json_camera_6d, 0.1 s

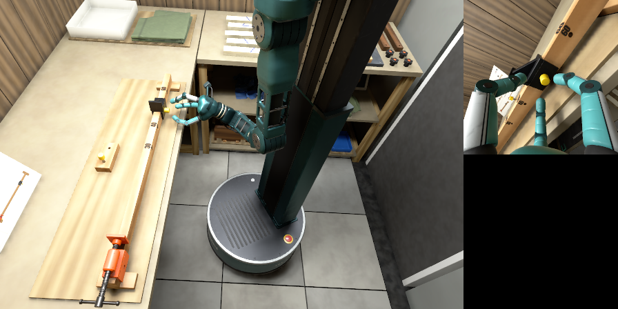R -214 -177 1103, -99 1 12, 10 61 79, 53, tips 0 -37 152, 29 17 152, -30 17 153. Base. Camera 843, 5 -61 -79
{"arm": {"position": [-0.214, -0.177, 1.103], "rotation": [0.067, -0.796, 0.601, 0.096, 0.605, 0.790], "gripper": 0.053, "thumb": [0.000, -0.037, 0.152], "index": [0.029, 0.017, 0.152], "middle": [-0.030, 0.017, 0.153]}, "base": [0.000, 0.000, 0.000]}

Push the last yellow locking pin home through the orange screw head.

{"arm": {"position": [-0.211, -0.163, 1.068], "rotation": [-0.050, -0.827, 0.560, 0.222, 0.538, 0.814], "gripper": 0.053, "thumb": [0.000, -0.035, 0.153], "index": [0.030, 0.017, 0.152], "middle": [-0.029, 0.017, 0.153]}, "base": [0.000, 0.000, 0.000]}
